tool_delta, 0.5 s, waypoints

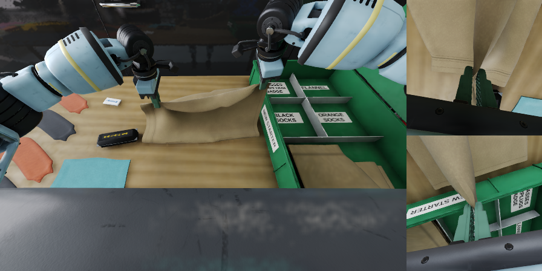R 202 326 409, 21 96 17, -1 -18 98, 4. L -172 398 392, 0 100 0, 1 0 -100, 8. Base. Head 0 58. Camera 518, 0 85 53, 100 0 0

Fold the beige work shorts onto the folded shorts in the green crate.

R513565560490500502496 L499465528500500500499 B500500500
